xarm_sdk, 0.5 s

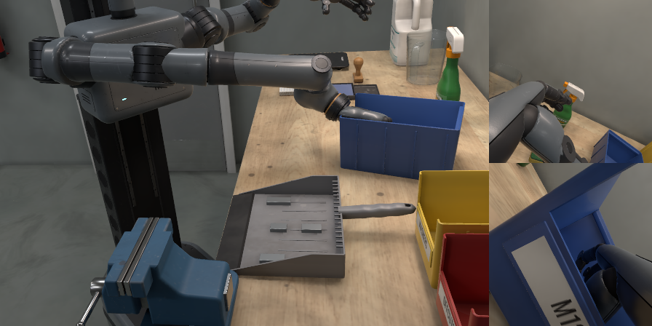R 685 261 19, 50 -11 -86, 68 66 31, 11, tips 18 27 108, 26 66 109, 6 44 74, -13 40 66. L 434 421 286, 83 -32 -47, -33 -94 5, 96, tips 17 13 122, 29 -106 123, 6 -107 125, -18 -107 121. Camera 1265 -525 541, -72 51 -48, 61 79 -8
right.set_servo_cartesian([684.8, 261.4, 18.9, 160.3, 24.2, 125.9])
right.set_gripper_position(100)
right.move_thumb(17.5, 26.9, 107.6)
right.move_index(25.7, 65.6, 109.2)
right.move_middle(5.6, 43.8, 74.5)
right.move_ring(-13.1, 40.3, 66.1)
left.set_servo_cartesian([433.7, 420.5, 286.1, 173.4, -61.9, -13.5])
left.set_gripper_position(850)
left.move_thumb(16.9, 12.6, 122.0)
left.move_index(29.1, -106.0, 123.5)
left.move_middle(5.6, -106.9, 124.6)
left.move_ring(-18.0, -107.0, 121.0)

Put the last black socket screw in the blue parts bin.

right.set_servo_cartesian([684.0, 259.6, 48.1, 160.3, 24.2, 125.9])
right.set_gripper_position(104)
right.move_thumb(17.6, 26.9, 107.5)
right.move_index(25.7, 64.8, 109.1)
right.move_middle(5.6, 43.7, 74.9)
right.move_ring(-13.1, 40.1, 66.8)
left.set_servo_cartesian([433.8, 420.4, 286.1, 173.5, -61.9, -13.5])
